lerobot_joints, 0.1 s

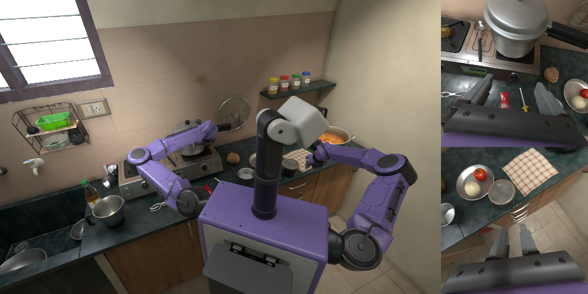R joints 116 25 44 81 99 38 14, 683 -130 209, 50 22 -84, 41 -91 0, 26. L joints 142 77 46 116 31 102 48, 527 453 328, 46 45 -77, 70 -72 0, 88. Torso joints 818. Base. Camera -356 -61 974, 76 35 -55, 39 -92 -5
{"right_j1.pos": 116.4, "right_j2.pos": 24.9, "right_j3.pos": 44.5, "right_j4.pos": 80.6, "right_j5.pos": 98.5, "right_j6.pos": 38.1, "right_j7.pos": 14.1, "right_grip.pos": 27, "left_j1.pos": 141.9, "left_j2.pos": 76.9, "left_j3.pos": 46.3, "left_j4.pos": 115.5, "left_j5.pos": 31.3, "left_j6.pos": 102.1, "left_j7.pos": 48.4, "left_grip.pos": 94, "t1.pos": 818.0, "forward.pos": 0.0, "left.pos": 0.0, "turn_left.pos": 0.0}

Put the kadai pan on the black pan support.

{"right_j1.pos": 116.4, "right_j2.pos": 25.1, "right_j3.pos": 44.5, "right_j4.pos": 80.7, "right_j5.pos": 98.6, "right_j6.pos": 38.0, "right_j7.pos": 14.0, "right_grip.pos": 27, "left_j1.pos": 141.8, "left_j2.pos": 76.6, "left_j3.pos": 46.4, "left_j4.pos": 115.6, "left_j5.pos": 31.4, "left_j6.pos": 102.3, "left_j7.pos": 48.6, "left_grip.pos": 94, "t1.pos": 818.0, "forward.pos": 63.2, "left.pos": -3.1, "turn_left.pos": -6.2}
